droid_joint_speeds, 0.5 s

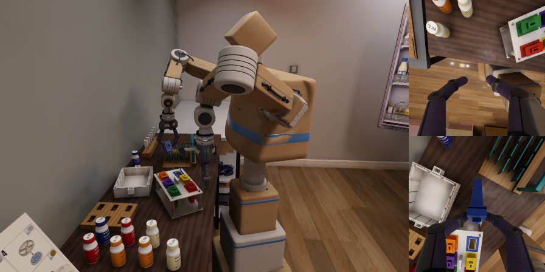R joints 115 19 -123 111 -67 11 -21, 370 -223 180, 4 -12 -99, -95 -30 0, 26, tips 0 -22 145, 0 20 146. L joints 126 33 -121 137 -62 13 -86, 278 236 221, -1 0 -100, -9 -100 0, 34, tips 0 26 146, 0 -25 146. Torso joints 608. Base. Camera 438 1014 683, -19 -92 -35, -98 20 -1

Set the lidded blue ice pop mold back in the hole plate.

[-0.03, 0.42, 0.21, 0.01, 0.30, 0.31, -0.14, 0.91, 0.000, 0.000, 0.000, 0.000, 0.000, 0.000, 0.00, 0.00, 0.00, 0.00, 0.00, 0.00, 0.00, 0.72, 0.000, 0.000, 0.000, 0.000, 0.000, 0.000, 0.000, 0.000, 0.000, 0.000]
